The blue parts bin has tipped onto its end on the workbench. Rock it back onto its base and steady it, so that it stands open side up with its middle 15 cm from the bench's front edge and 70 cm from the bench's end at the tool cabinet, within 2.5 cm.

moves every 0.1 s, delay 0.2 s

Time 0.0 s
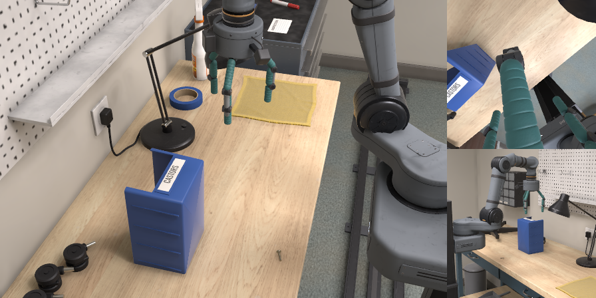C538 R508651490500600500528501596128e566578483

hold
R499500500
R497500500
R492501500
R486502499500500499500
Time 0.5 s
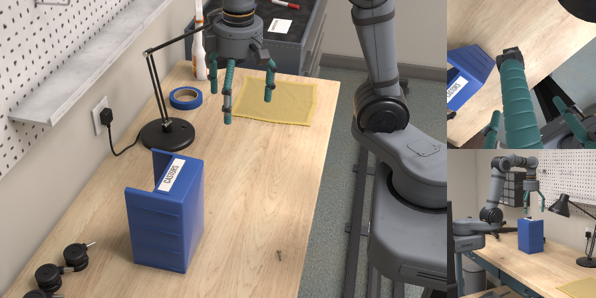C538 R508651490500600499528501596128e566578483

R481502499e478503494
R476503498e474503492
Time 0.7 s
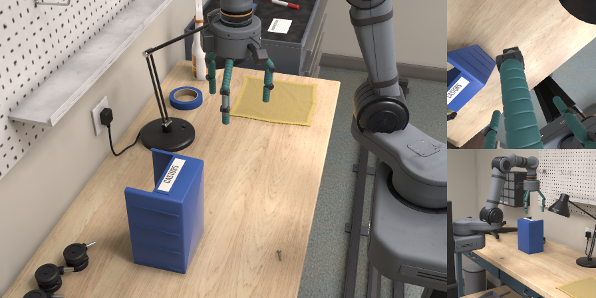C538 R506651490500600499528501596128e564578483

R473504496500500499500e470505492
R471505497e467507491
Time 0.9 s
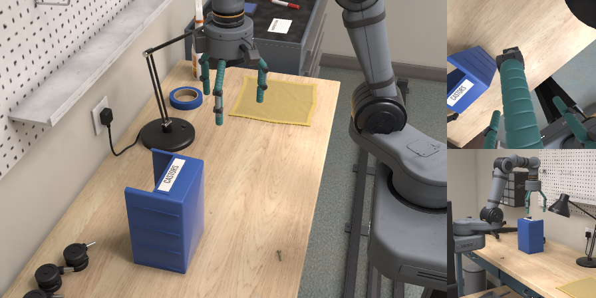C538 R502651490501600499528500596128e559579482

R469507496501499499500e465508489
R468508494501499499500e465509488
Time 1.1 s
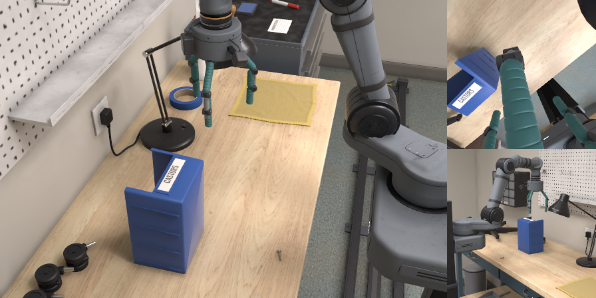C538 R496652489502600499528501596128e552580480

R469508493500500499500e465510487
R471509493500500499500e467512486
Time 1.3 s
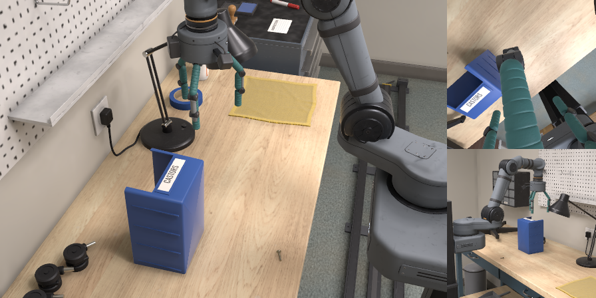C538 R490653488503600499528500596128e544582478

R473510492e469512485
R476511491500500499500e472512484
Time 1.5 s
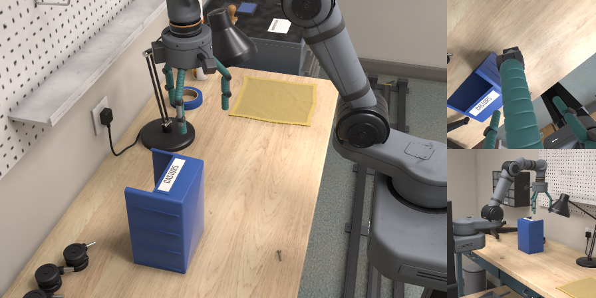C538 R483655486505600499528500596128e536585475

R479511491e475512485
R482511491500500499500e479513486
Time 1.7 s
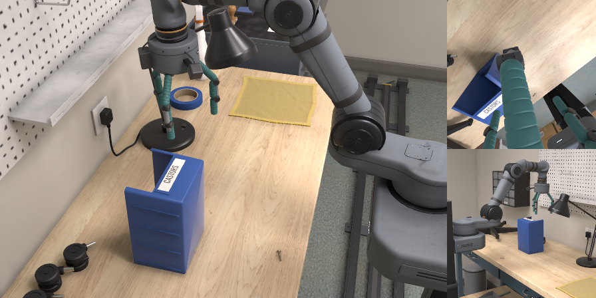C538 R476658485506600498528500596128e529588472

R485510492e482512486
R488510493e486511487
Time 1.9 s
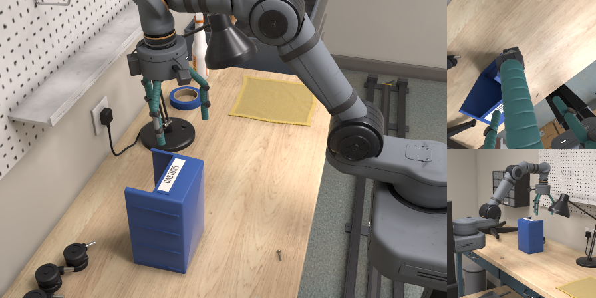C538 R472660483507600498528500596128e523591469

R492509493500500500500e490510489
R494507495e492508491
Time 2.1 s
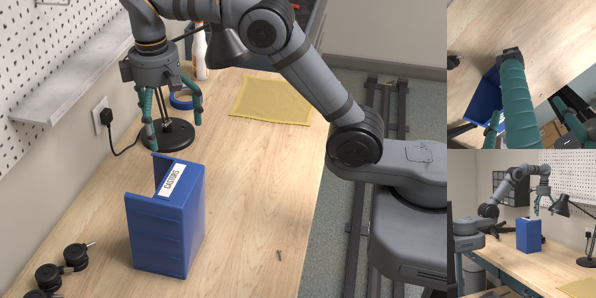C538 R468662481508600498528500596128e519594466

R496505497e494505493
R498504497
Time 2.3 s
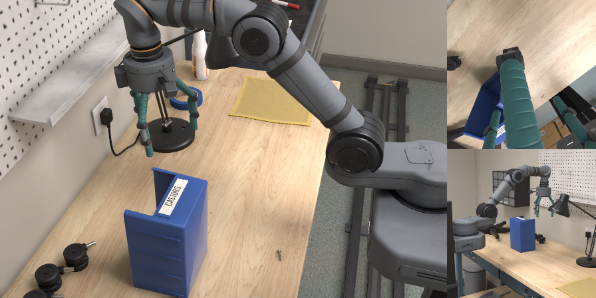C538 R466665479508600497528500596128e516596463

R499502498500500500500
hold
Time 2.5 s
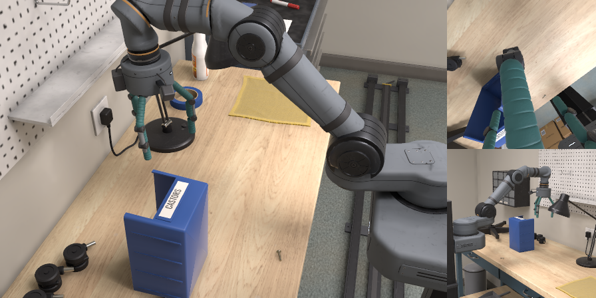C538 R465666478508600497528500596128e515598462

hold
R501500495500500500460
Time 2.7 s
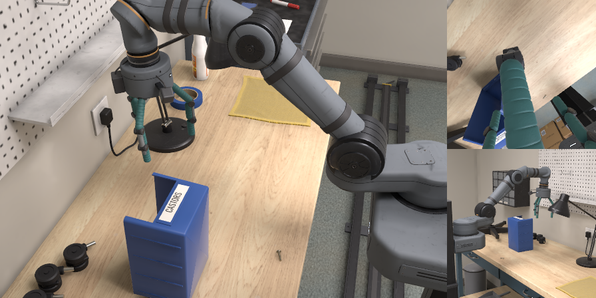C538 R465666478508600497528500596128e515598461

R502500487500500500460
R504500475501500500460
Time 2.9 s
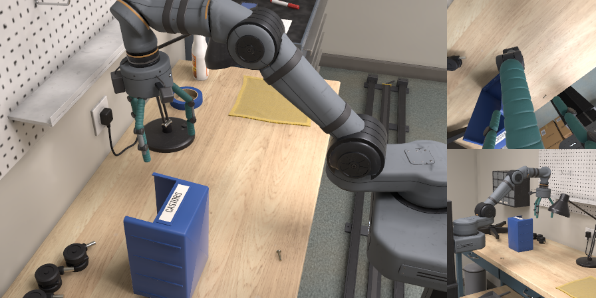C538 R465666478508600497528500596128e515598462

R506501466501500499460
R507501461500500500460
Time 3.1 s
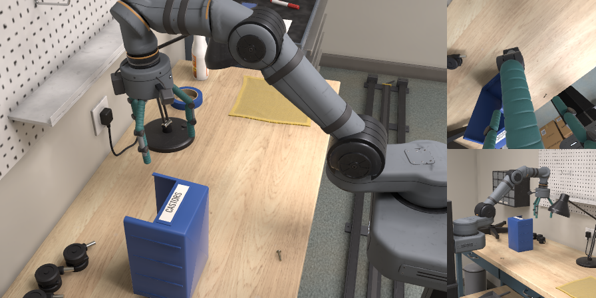C538 R465666475508600497528501596124e515597460

R507501463500501500460
R506501473500501500460
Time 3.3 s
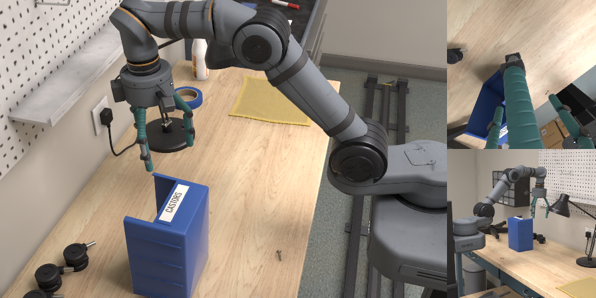C538 R467667468508600498528500596109e517595454

R503501483
R501500493
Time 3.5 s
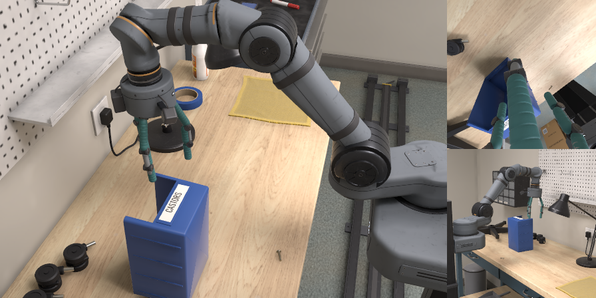C538 R468667460508600498528500596091e519593449

hold
hold
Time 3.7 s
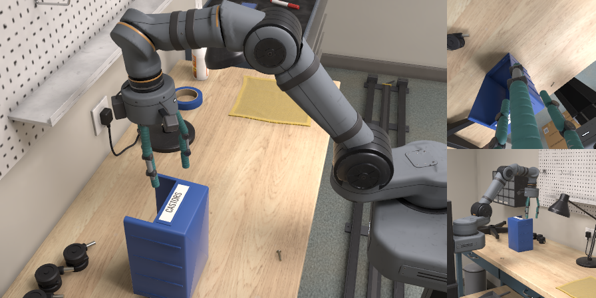C538 R469667456508600498529500596072e520592446

hold
R502503500
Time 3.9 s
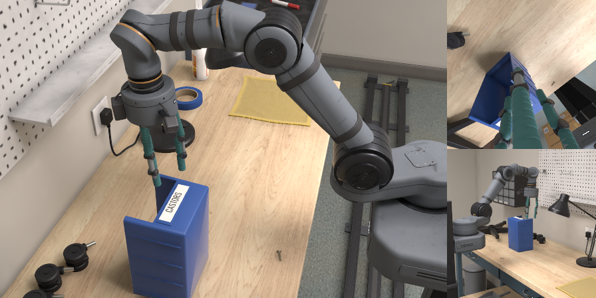C538 R469667455508600498529500596060e521592446

R503507500
R504516500
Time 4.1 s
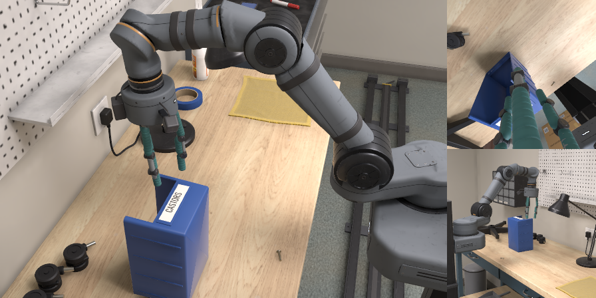C538 R469667455508600498529500596060e521592446

R504524500
R503528499
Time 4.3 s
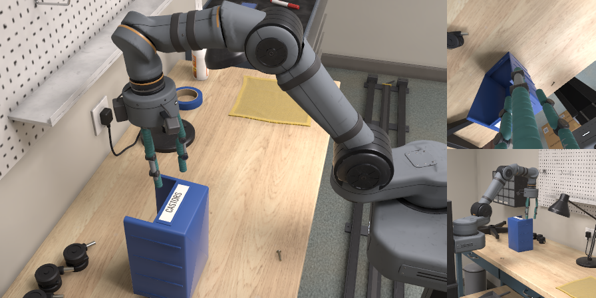C538 R470668455508600498529500596060e521591446

R502527499500501500480
R502520500
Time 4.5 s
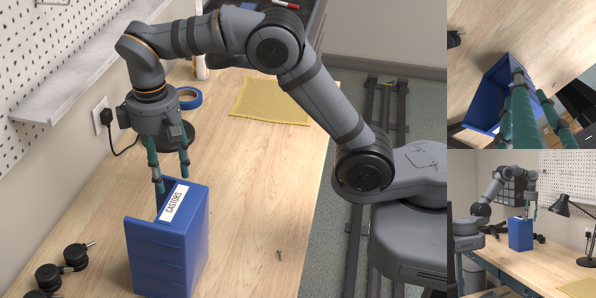C538 R471674455508600498529500596060e521591445

R502512500
R501505500
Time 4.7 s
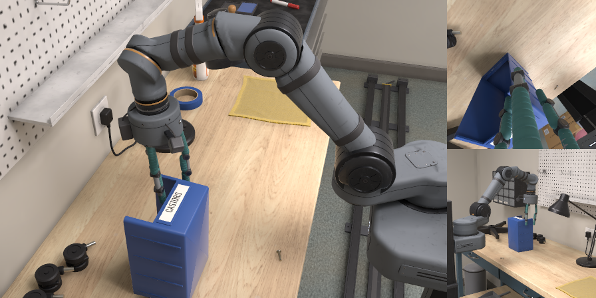C538 R471680455509600498529500596058e520592445

hold
R500500500
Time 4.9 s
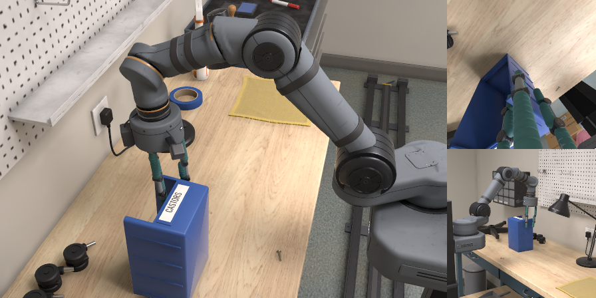C538 R471683455509600497529500596044e520593445

R500500500500500500460
hold
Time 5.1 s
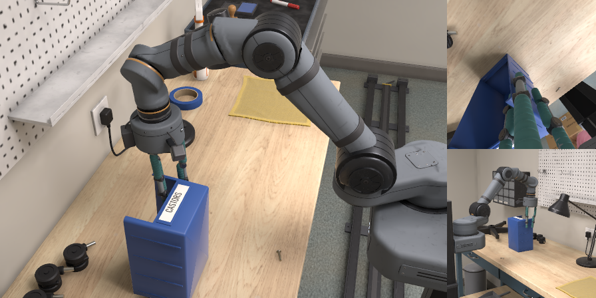C538 R472683455508600498529500596040e520593445

hold
hold
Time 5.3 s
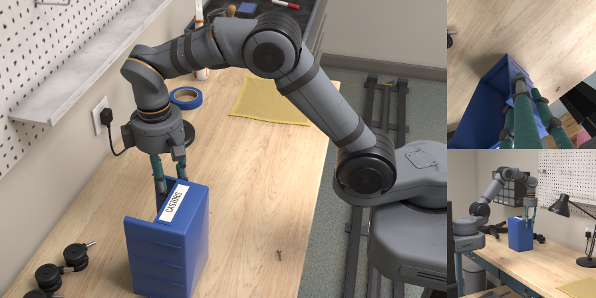C538 R472683455508600498529500596035e520593445

hold
hold
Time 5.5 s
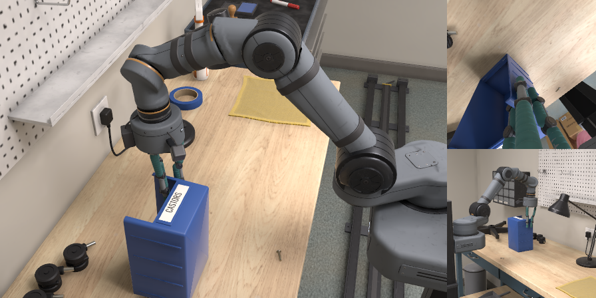C538 R472683455508600498529500596019e520593445

hold
hold
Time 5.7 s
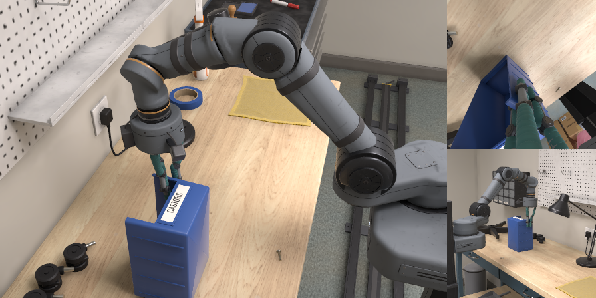C538 R471683455509600498530500596014e520593445

hold
R503499499500500502500
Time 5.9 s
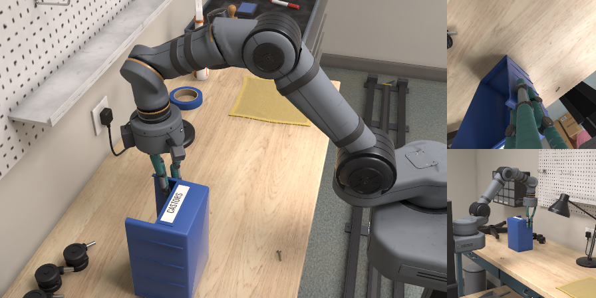C538 R471683455509600498530499596013e520593445

R507497498501500504500
R513495496502499507500e526485486
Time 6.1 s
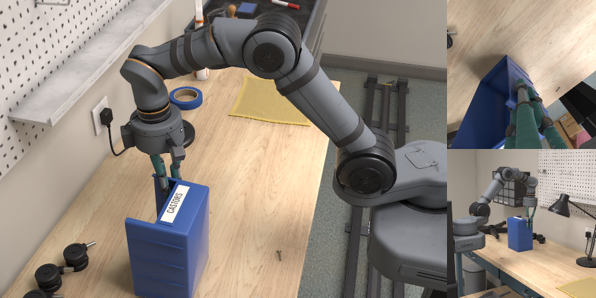C538 R472683455508600498530499596013e520593445

R518494494503499510500e538480481
R524493492504500513500e548477478
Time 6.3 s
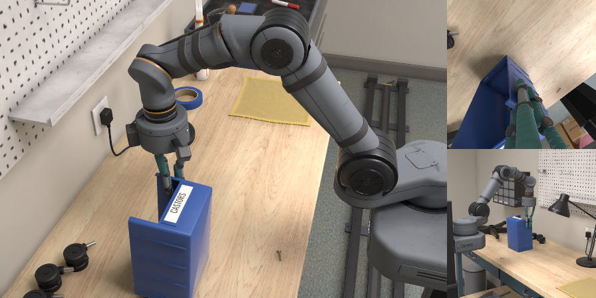C538 R473682455504600499530500596013e523591443

R528493491504500514500e554478476
R529494492504500514500
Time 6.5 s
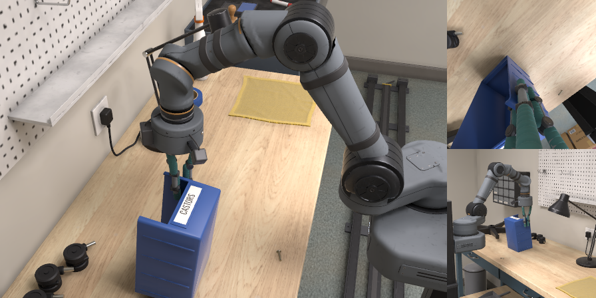C538 R478681453493600503529499596013e532586439

R528496495504500514500
R528498504504499514500
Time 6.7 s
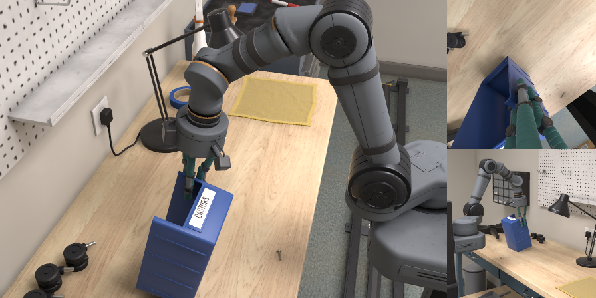C538 R484680451481598506530500596013e545581433

R528499514503499513500
R524501521502500508500e524496497
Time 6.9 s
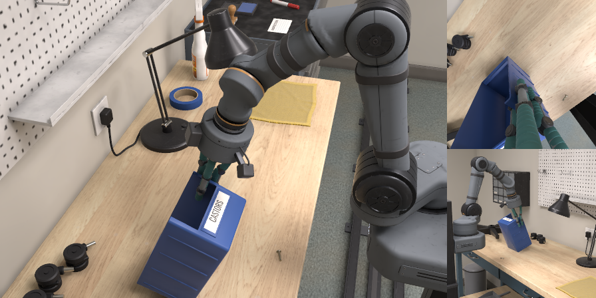C538 R490679450468594510530500595013e557577428

R519503522501501504500e511498499
R516504520501501503500e505500498
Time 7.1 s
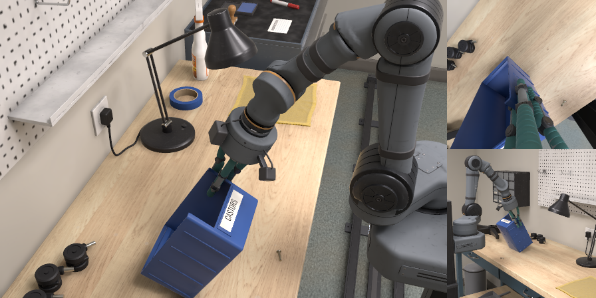C538 R496679454458590513529500596013e567576426

R518505522502501503500e501501497
R522507528502501502500e495501502
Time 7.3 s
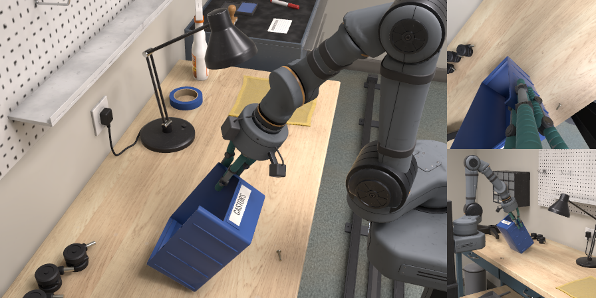C538 R500679458455589513530501595013e570575426

R525510533501501501500e492502510
R526514538e492504519
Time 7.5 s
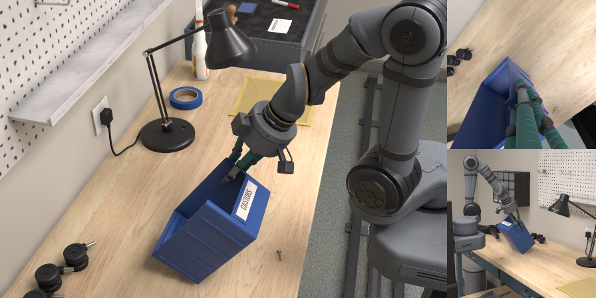C538 R503680463452587515530501595013e571575424

R527518540501501497500e493507527
R528521541502502496500e496509531
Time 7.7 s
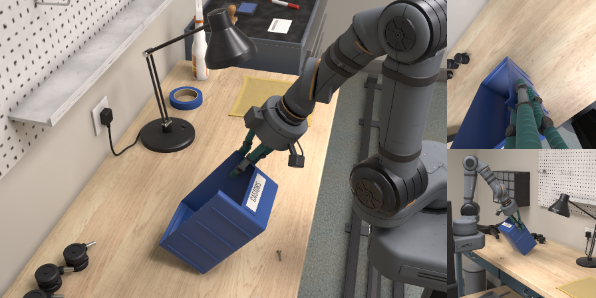C538 R508680471449585515530502595013e570576425

R529524541
R529526541
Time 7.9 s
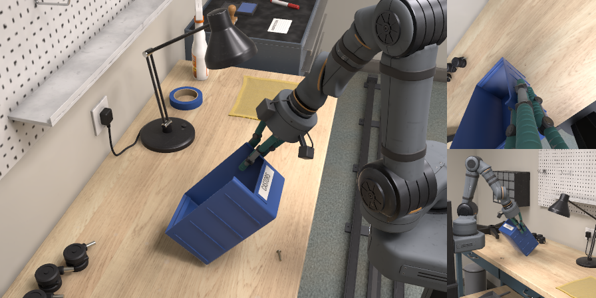C538 R514681479446583513530505595014e570577431

R526521538501501496500
R529521535499501497500
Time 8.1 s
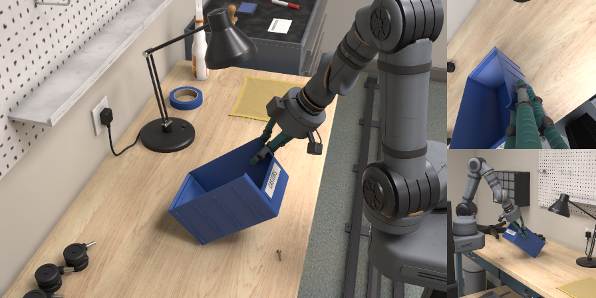C538 R520686489450585517532500595013e570579438

R531523534e500511541
R532528530500502495500e501511541
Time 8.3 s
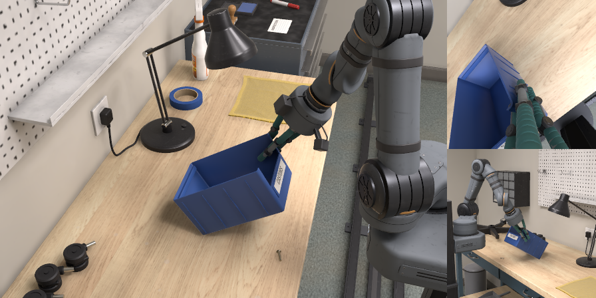C538 R526689497449584517532501595013e570581446

R532533523
R530536510
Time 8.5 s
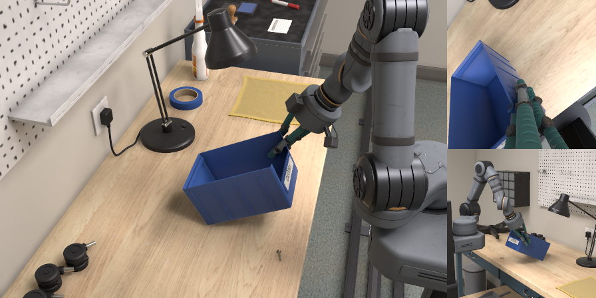C538 R533693504448584517533501595014e571584455

R526537499499501496500
R519533495
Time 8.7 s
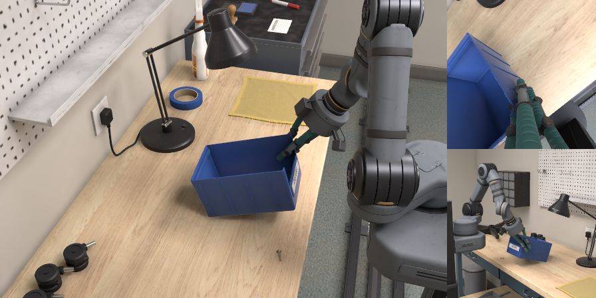C538 R540700509449584518533500594014e574587463

R511525495
R507518497
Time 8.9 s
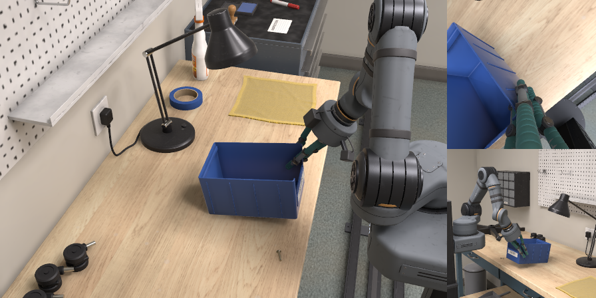C538 R545708508449584518533500594014e578592469

R504512498
R505508500
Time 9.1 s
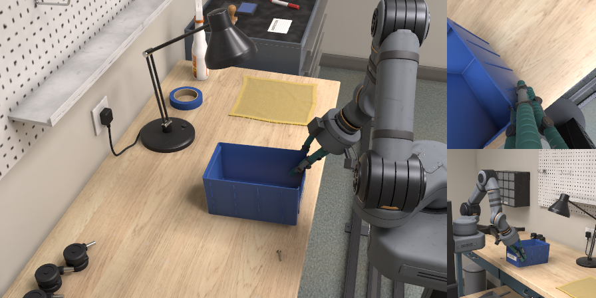C538 R547712507449584518533500594013e581595471

hold
hold
